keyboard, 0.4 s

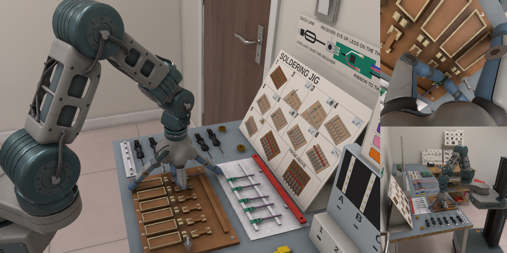R -49 650 734, -3 100 -1, -28 0 96, 8, tips 0 -14 127, 124 0 138, 0 14 127, -124 0 138. Base. Camera 1459, -1 53 85, 100 2 0

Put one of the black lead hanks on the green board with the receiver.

> a6 r23 w1 x1 index 1 0 0
